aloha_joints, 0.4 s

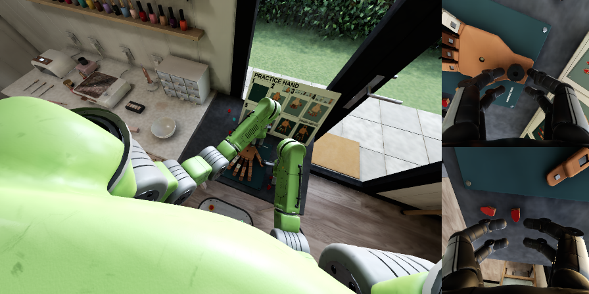R joints -13 -25 44 90 110 151 122, 372 -162 32, -7 -15 -99, 99 11 -8, 25, tips 18 -21 130, 18 20 130, -18 20 131, -18 -20 130. L joints -24 14 28 63 131 133 -8, 526 0 50, 0 0 -100, 96 30 0, 37, tips 18 27 147, 18 -26 147, -18 -26 146, -18 26 146. Torso joints 694. Base. Camera 91 23 760, 41 17 -90, 38 -93 0
[-0.418, 0.251, 0.490, 1.094, 2.284, 2.321, -0.137, 0.29, 0.018, 0.027, 0.147, 0.018, -0.026, 0.147, -0.018, -0.026, 0.146, -0.018, 0.026, 0.146, -0.234, -0.443, 0.763, 1.570, 1.911, 2.627, 2.122, 0.20, 0.018, -0.021, 0.130, 0.018, 0.020, 0.130, -0.018, 0.020, 0.131, -0.018, -0.020, 0.130, 0.694, 0.000, 0.000, 0.000]

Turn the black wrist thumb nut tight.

[-0.385, 0.333, 0.360, 1.153, 2.269, 2.347, 0.794, 0.30, 0.018, 0.027, 0.147, 0.018, -0.026, 0.147, -0.018, -0.026, 0.146, -0.018, 0.026, 0.146, -0.234, -0.444, 0.763, 1.570, 1.911, 2.628, 2.122, 0.19, 0.019, -0.021, 0.130, 0.018, 0.020, 0.130, -0.018, 0.021, 0.130, -0.018, -0.020, 0.130, 0.694, 0.000, 0.000, 0.000]
